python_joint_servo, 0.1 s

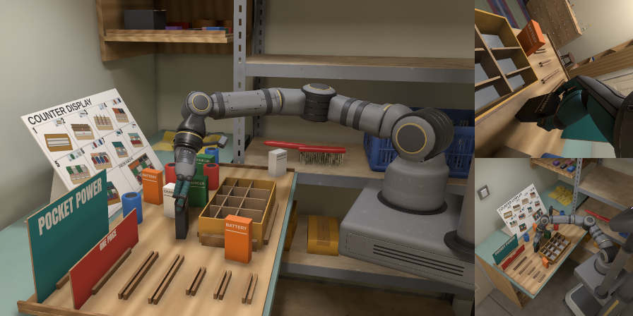R joints 18 82 88 72 -51 66 -74, 499 291 91, 18 9 -98, -46 89 0, 31, tips 13 9 105, 13 69 106, 6 37 61. Torso joints 514. Base. Camera 5 933 461, 46 -83 -32, -87 -48 1
arm.servo_j([0.317, 1.430, 1.533, 1.265, -0.891, 1.148, -1.294])
arm.gripper.move(0.031)
arm.move_thumb(0.013, 0.009, 0.105)
arm.move_index(0.013, 0.069, 0.106)
arm.move_middle(0.006, 0.037, 0.061)
torso.move(0.514)
base.move(0.000, 0.000, 0.000)

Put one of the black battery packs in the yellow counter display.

arm.servo_j([0.357, 1.377, 1.569, 1.290, -0.860, 1.177, -1.269])
arm.gripper.move(0.015)
arm.move_thumb(0.013, 0.020, 0.104)
arm.move_index(0.014, 0.058, 0.105)
arm.move_middle(0.006, 0.037, 0.058)
